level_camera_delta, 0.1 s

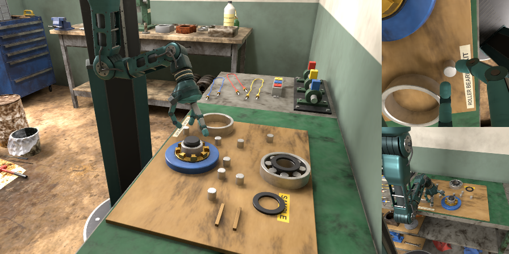R -16 448 898, 0 100 0, -52 0 86, 95, tips 0 -116 133, 22 13 153, -22 13 153. Base. Camera 502, 0 46 89, 100 1 0

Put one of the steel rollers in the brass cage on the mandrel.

R500511500500500500502t500498499i500500500m500500500 B500500500
